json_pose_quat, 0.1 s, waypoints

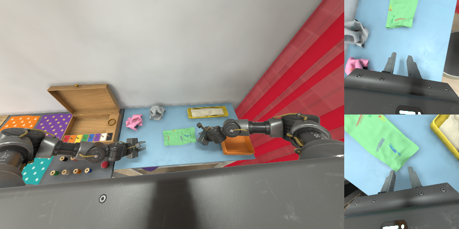R 409 -219 83, 34 20 -92, 80 -58 17, 35. L 378 163 87, 37 -50 -78, -90 1 -43, 30. Base. Head -5 57. Camera 120 -6 838, 54 -5 -84, -9 -100 0
{"right": {"position": [0.409, -0.219, 0.083], "rotation": [0.010, -0.865, -0.459, -0.201], "gripper": 0.035}, "left": {"position": [0.378, 0.163, 0.087], "rotation": [0.031, 0.624, -0.709, 0.328], "gripper": 0.030}, "base": [0.000, 0.000, 0.000], "head": [-0.086, 0.995]}

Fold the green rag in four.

{"right": {"position": [0.411, -0.219, 0.084], "rotation": [0.033, -0.898, -0.402, -0.175], "gripper": 0.037}, "left": {"position": [0.378, 0.165, 0.087], "rotation": [0.031, 0.624, -0.709, 0.327]}, "head": [-0.083, 0.996]}
